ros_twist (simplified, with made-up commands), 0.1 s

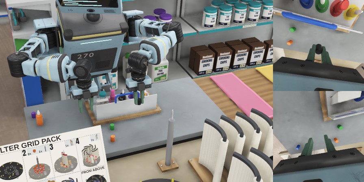R 553 -155 132, 9 0 -100, -1 100 0, 38. L 578 96 136, 11 0 -99, 0 100 0, 20. Base. Camera 1914 -425 1142, -78 30 -55, 34 94 2

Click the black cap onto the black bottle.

right_twist: {linear: {x: 0.119, y: -0.169, z: -0.078}, angular: {x: 0.08, y: 0.11, z: 0.00}}
right_gripper: {position: 0.038}
left_twist: {linear: {x: -0.198, y: -0.016, z: 0.097}, angular: {x: 0.00, y: 0.00, z: 0.00}}
left_gripper: {position: 0.013}
cmd_vel: {linear: {x: 0.000, y: 0.000}, angular: {z: 0.00}}
